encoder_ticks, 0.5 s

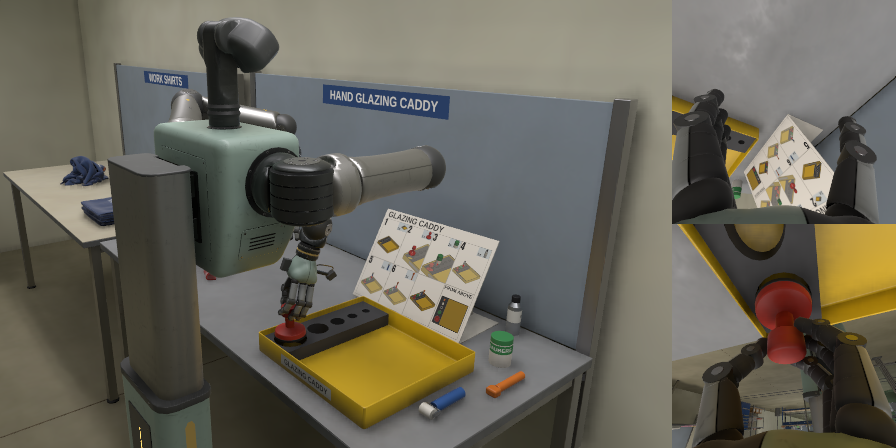R joints 91 0 -112 111 -58 10 -55, 252 79 121, -35 7 -93, -24 -97 2, 34, tips 0 -24 144, 23 20 146, 0 28 147, -23 11 143. L joints 121 64 -125 119 -72 0 -8, 487 349 237, 17 0 -99, 86 50 15, 126, tips 0 76 145, 23 -74 147, 0 -74 147, -23 -74 147. Torso joints 830. Base. Camera -500 -1022 772, 61 74 -30, 77 -63 1
3082,2043,777,3316,1385,2167,1422,34,0,-24,144,23,20,146,0,28,147,-23,11,143,3427,2779,624,3401,1232,2053,1953,126,0,76,145,23,-74,147,0,-74,147,-23,-74,147,830,0,0,2048

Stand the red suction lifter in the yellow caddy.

3068,2039,747,3295,1410,2161,1401,19,0,2,133,23,7,141,0,6,140,-23,8,142,3426,2779,624,3401,1233,2052,1954,126,0,76,145,23,-74,147,0,-74,147,-23,-74,147,830,0,0,2048
